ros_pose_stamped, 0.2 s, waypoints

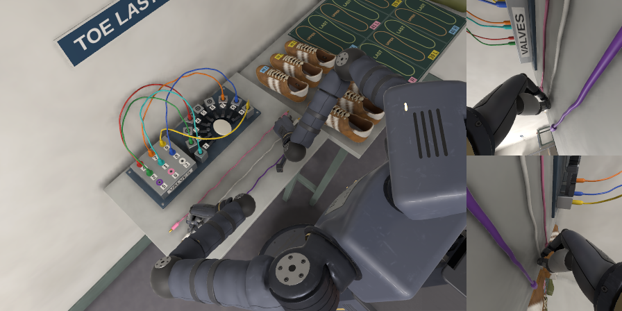R 452 -255 12, 6 -78 -62, 100 8 0, 0, tips 15 40 125, 16 55 126, 6 45 63, -10 43 56, -22 42 51. L 409 285 12, -8 79 -61, -99 -11 -1, 0, tips 15 -41 126, 16 -56 127, 7 -45 62, -10 -43 56, -22 -42 51. Base. Camera 110 329 1056, 35 -29 -89, -69 -73 -3
right_pose: {position: {x: 0.4517, y: -0.2545, z: 0.0124}, orientation: {x: 0.610, y: 0.661, z: -0.296, w: 0.322}}
right_gripper: {position: 0.0000}
right_thumb: {thumb_x: 0.0155, thumb_y: 0.0400, thumb_z: 0.1250}
right_index: {index_x: 0.0163, index_y: 0.0547, index_z: 0.1265}
right_middle: {middle_x: 0.0061, middle_y: 0.0448, middle_z: 0.0629}
right_ring: {ring_x: -0.0099, ring_y: 0.0433, ring_z: 0.0558}
right_little: {little_x: -0.0218, little_y: 0.0417, little_z: 0.0511}
left_pose: {position: {x: 0.4089, y: 0.2850, z: 0.0119}, orientation: {x: -0.669, y: 0.599, z: 0.326, w: 0.297}}
left_gripper: {position: 0.0000}
left_thumb: {thumb_x: 0.0149, thumb_y: -0.0412, thumb_z: 0.1256}
left_index: {index_x: 0.0158, index_y: -0.0560, index_z: 0.1267}
left_middle: {middle_x: 0.0066, middle_y: -0.0452, middle_z: 0.0625}
left_ring: {ring_x: -0.0100, ring_y: -0.0430, ring_z: 0.0557}
left_little: {little_x: -0.0219, little_y: -0.0419, little_z: 0.0505}
base: {forward: 0.0000, left: 0.0000, turn_left: 0.000}

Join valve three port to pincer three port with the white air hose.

right_pose: {position: {x: 0.4520, y: -0.2532, z: 0.0351}, orientation: {x: 0.612, y: 0.684, z: -0.289, w: 0.272}}
right_thumb: {thumb_x: 0.0171, thumb_y: 0.0636, thumb_z: 0.1152}
right_index: {index_x: 0.0209, index_y: 0.0278, index_z: 0.1147}
right_middle: {middle_x: 0.0061, middle_y: 0.0449, middle_z: 0.0629}
right_ring: {ring_x: -0.0100, ring_y: 0.0435, ring_z: 0.0556}
right_little: {little_x: -0.0214, little_y: 0.0417, little_z: 0.0511}
left_pose: {position: {x: 0.4093, y: 0.2844, z: 0.0336}, orientation: {x: -0.675, y: 0.619, z: 0.317, w: 0.245}}
left_gripper: {position: 0.0002}
left_thumb: {thumb_x: 0.0178, thumb_y: -0.0674, thumb_z: 0.1147}
left_index: {index_x: 0.0217, index_y: -0.0270, index_z: 0.1140}
left_middle: {middle_x: 0.0066, middle_y: -0.0452, middle_z: 0.0624}
left_ring: {ring_x: -0.0102, ring_y: -0.0432, ring_z: 0.0556}
left_little: {little_x: -0.0215, little_y: -0.0419, little_z: 0.0505}
base: {forward: -0.0001, left: 0.0000, turn_left: 0.000}
